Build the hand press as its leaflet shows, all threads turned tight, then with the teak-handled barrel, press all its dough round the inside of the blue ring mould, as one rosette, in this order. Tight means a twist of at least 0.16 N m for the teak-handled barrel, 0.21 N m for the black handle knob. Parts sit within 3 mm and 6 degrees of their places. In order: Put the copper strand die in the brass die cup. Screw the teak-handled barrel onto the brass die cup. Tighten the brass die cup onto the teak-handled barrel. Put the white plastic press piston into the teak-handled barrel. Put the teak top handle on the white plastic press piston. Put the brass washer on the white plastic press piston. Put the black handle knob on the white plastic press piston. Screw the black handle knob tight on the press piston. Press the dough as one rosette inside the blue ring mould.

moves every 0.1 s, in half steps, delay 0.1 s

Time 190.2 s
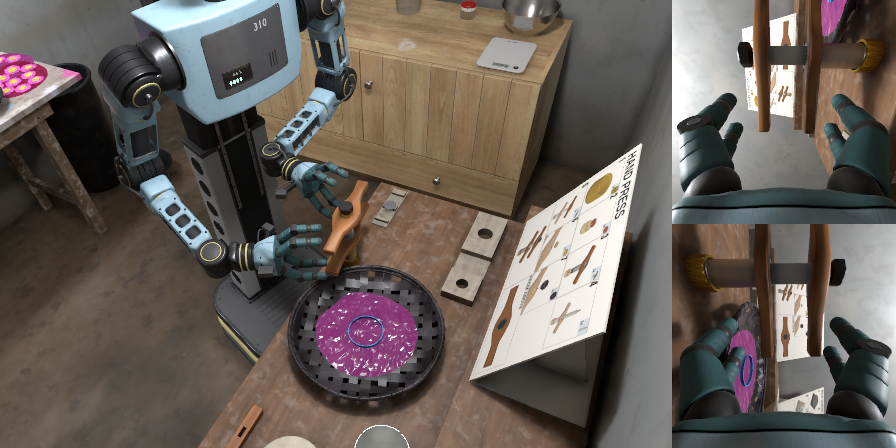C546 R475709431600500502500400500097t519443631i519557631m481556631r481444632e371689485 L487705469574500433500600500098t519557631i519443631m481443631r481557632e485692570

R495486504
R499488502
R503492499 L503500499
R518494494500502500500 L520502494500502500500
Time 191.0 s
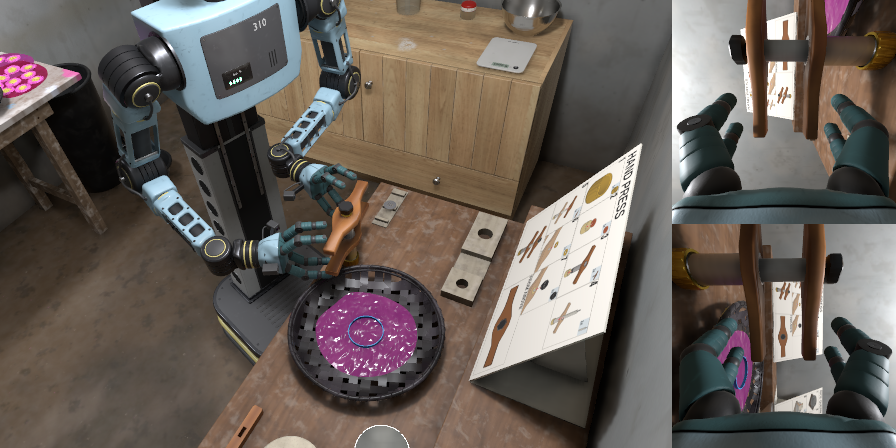C546 R481706429600499500499400500098t519443631i519557631m481556631r481443632e374691483 L495706467572500431500600500098t519557631i519443631m481443631r481557632e490691571

hold
L507500500500502500500
hold
hold
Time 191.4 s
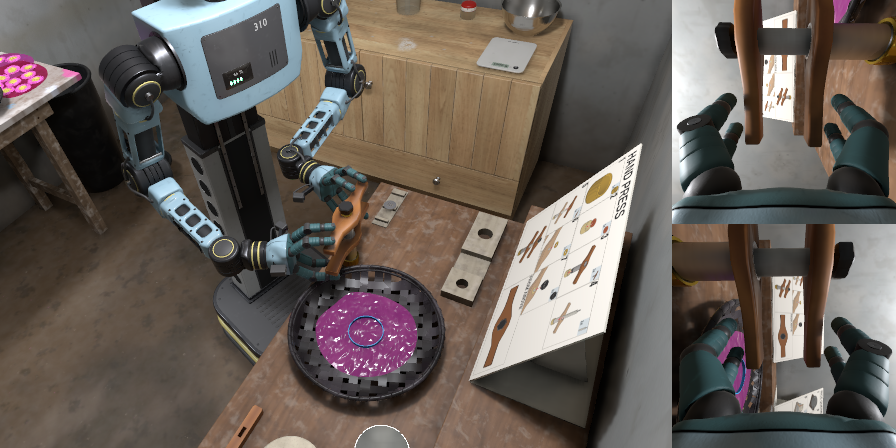C546 R483706428600500499500400500098t519443631i519557631m481556631r481443632e375691483 L497706466572500430500600500098t519557631i519443631m481443631r481557632e492691571

hold
Rt500506500i500494500m500495500r500504500 Lt500494500i500505500m500506500r500495500
Rt500512500i500488500m500489500r500510500 Lt500488500i500511500m500512500r500489500
R499500502r500510500 Li500511500
Rt500504500i500495500m500496500r500508500 Lt500498500i500503500m500504500r500497500
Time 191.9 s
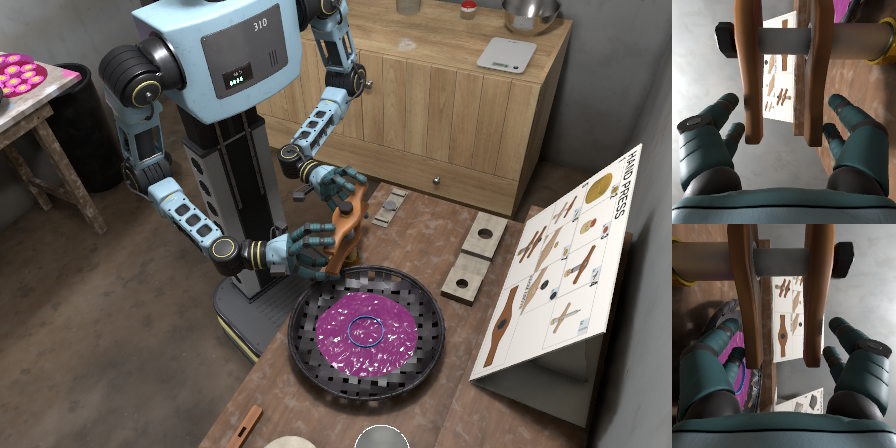C546 R483706428600500499500400500083t519451631i519550631m481550631r481449632e375691483 L497706466572500430500600500084t519549631i519449631m481450631r481550632e492691571

Rt500498500i500497500m500497500r500503500 Lt500495500i500508500m500509500r500492500
Rt500502500r500501500 Lt500493500i500509500m500511500r500491500
Rt500506500i500492500m500492500r500505500 Lt500492500i500511500m500512500r500490500
Rt500509500i500488500m500488500r500510500 Lr500490500
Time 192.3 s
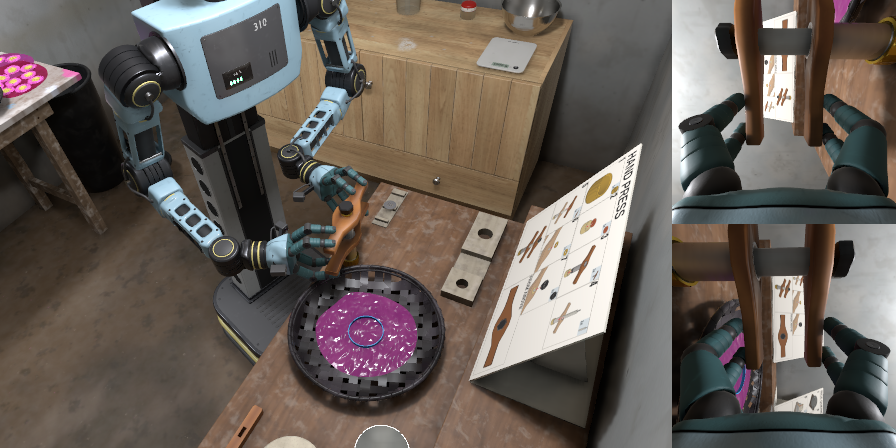C546 R483706429600500499500400500078t519453631i519547631m481547631r481452631e375691483 L497706466572500430500600500077t519546631i519453631m481454631r481546631e492691571

Lr500491500
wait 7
R499486502 L497486501
R500470500 L498472499
R500448493 L500448493
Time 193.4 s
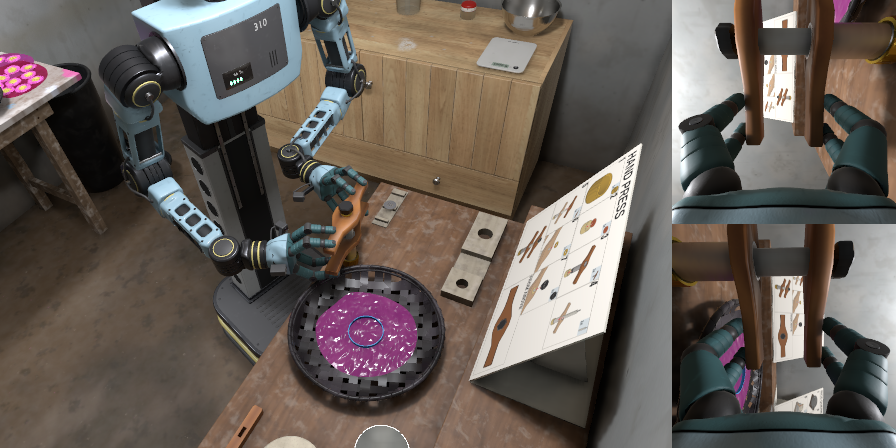C546 R483705428600500499500400500077t519453631i519546631m481546631r481453631e375691483 L497705466572501430500600500077t519546631i519453631m481454631r481547631e492691571

R502434482 L502434482
R505434461 L505432461
R511442436498500499500 L509440435
R514456412 L514456412
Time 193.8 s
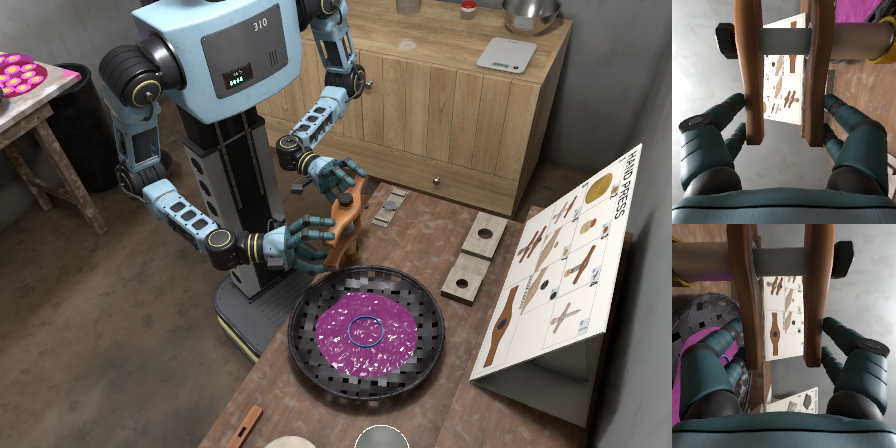C546 R484695423600500499500400500077t519453631i519546631m481546631r481453631e374691477 L498696461572501430500600500077t519546631i519453631m481454631r481547631e491692568

R516470397 L516470397
R517484388 L517484388
R518496387 L518496387
R518504387 L518504387e496492395
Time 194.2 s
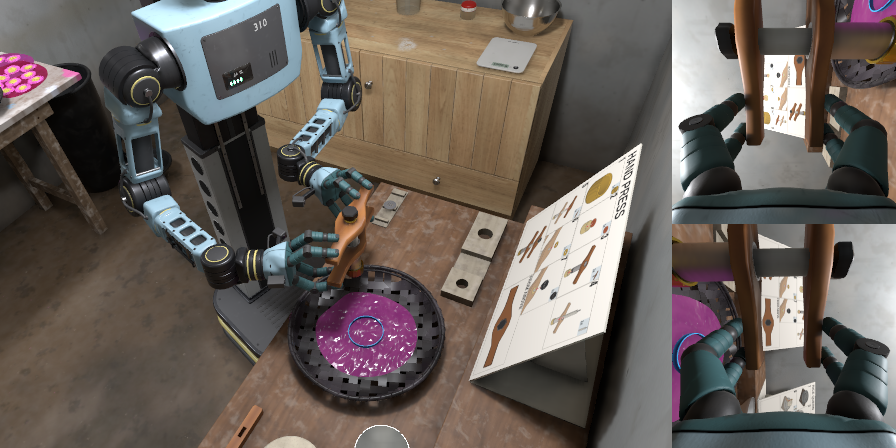C546 R486692406600500500500400500077t519453631i519546631m481546631r481453631e380692463 L500693443572500431500600500077t519546631i519454631m481454631r481547631e488693553

R517508391 L517508391
R516512404 L515512406
R513514421 L512514423
R510516438 L510516438
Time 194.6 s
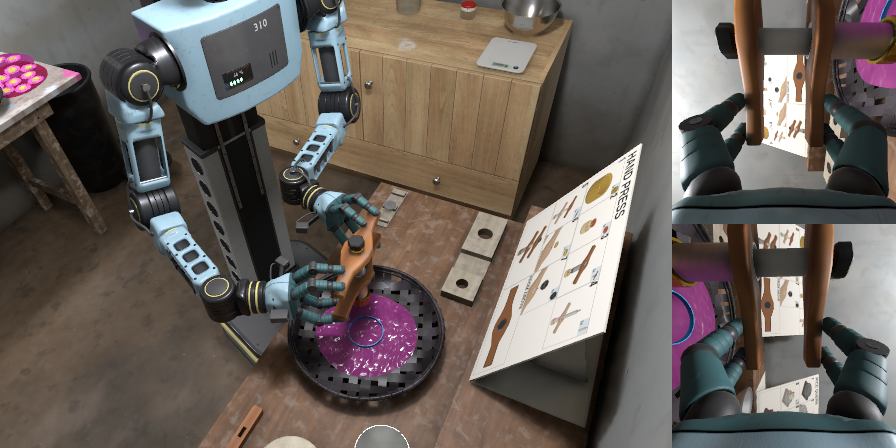C546 R489695389600499500499400500077t519453631i519546631m481546631r481453631e389690452 L503695427572500431500600500077t519546631i519454631m481454631r481547631e487691538

R507514450 L509514451
R505510468 L505510468
R503506483 L503506483
hold
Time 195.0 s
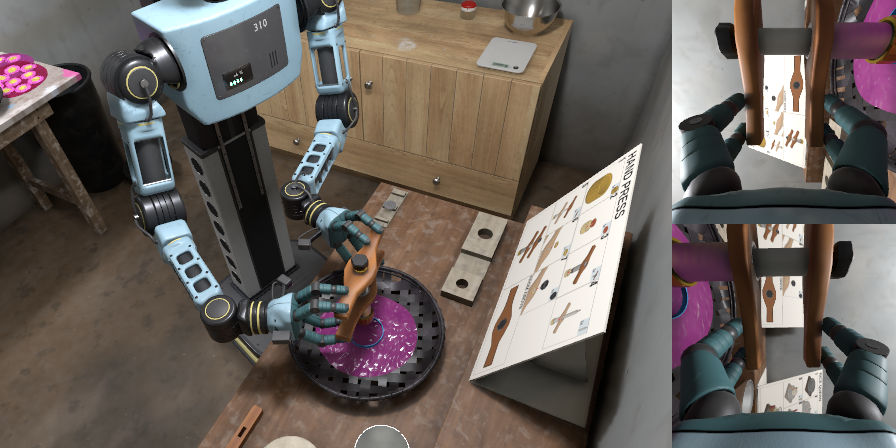C546 R490697382600500499500400500077t519453631i519546631m481546631r481453631e393688447 L504697420572500430500600500077t519546631i519454631m481454631r481547631e486689532

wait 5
L500496504
hold
hold
hold
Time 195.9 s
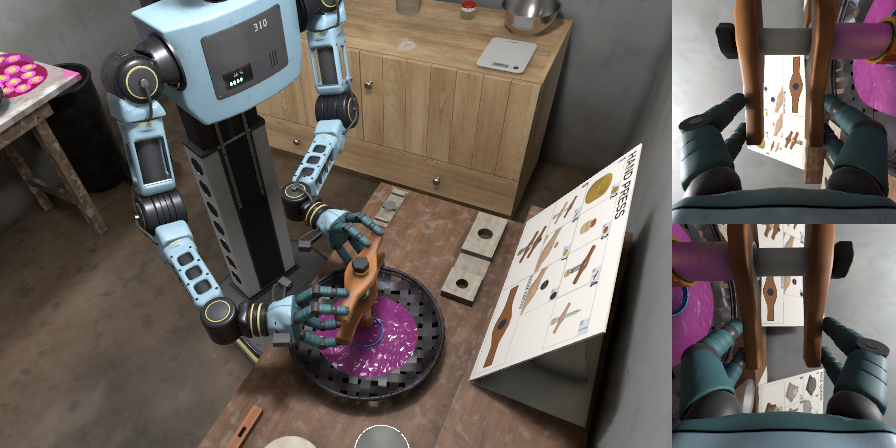C546 R490697382600500499500400500077t519453631i519546631m481546631r481453631e393688447 L504697420572500430500600500077t519546631i519454631m481454631r481547631e486689532

Rt500513500i500482500m500482500r500519500 Lt500488500i500516500m500517500r500482500e509498496
Rt500522499i500469497m500470497r500531497 Lt500483499i500524498m500525498r500474498e522494490
Rt500527497i500462493m500463493r500539494 Lt500480499i500527498m500528497r500471497e532490487
R490498496t500539492i500445482m500446482r500556483 L492498498t500469495i500544490m500545489r500454489
R479500492t500540491i500444480m500444480r500557481 L479500492t500464493i500550486m500551485r500447485
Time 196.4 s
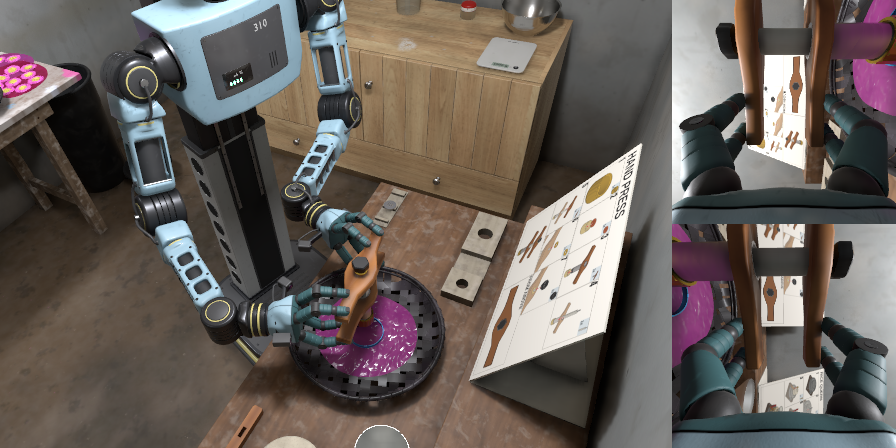C546 R490697382600500499500400500074t519454631i519545631m481545631r481454632e393688447 L504697420572500430500600500075t519546631i519454631m481455631r481546631e490688530

R477500491t500537493i500447483m500448483r500553484 L477500491t500466494i500548487m500549486r500450487
R483498494t500530495i500454487m500455488r500545489 Lt500471496i500542491m500543490r500457491
Rt500522498i500465493m500465493r500534494 Lt500480498i500530495m500532494r500468495
Rt500514500i500477497m500477498r500522498 Lt500488500i500518498m500520498r500480498
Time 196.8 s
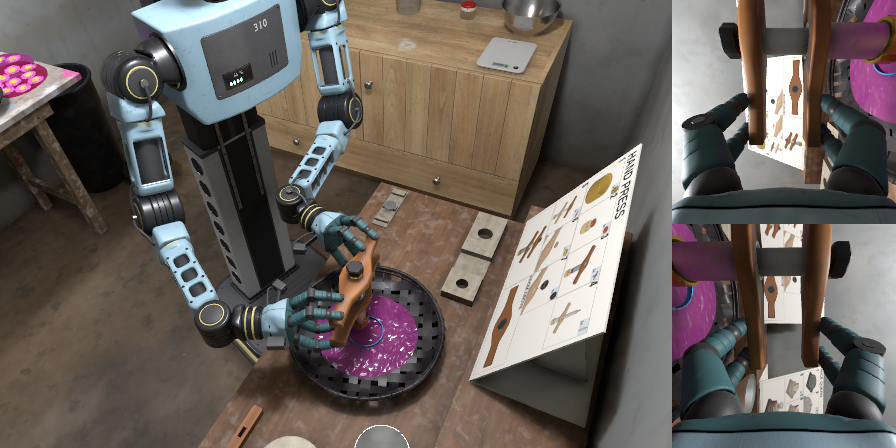C546 R487697381600500499500400500067t519458631i519541631m481541631r481458632e392687446 L501697418572500430500600500067t519542631i519459632m481459631r481543632e488687528

Rt500508500i500487499m500488499r500513499 Lt500493500i500510499m500512499r500487499
Rt500505501i500493500m500494500r500507500 Lt500496501i500505500m500507500r500492500
Rt500502500i500498500m500499500r500502500 Lt500498501i500501500m500502500r500496500
Rt500501500i500501500m500501500r500501500 Lt500499500i500498500m500500501r500498500e517494492
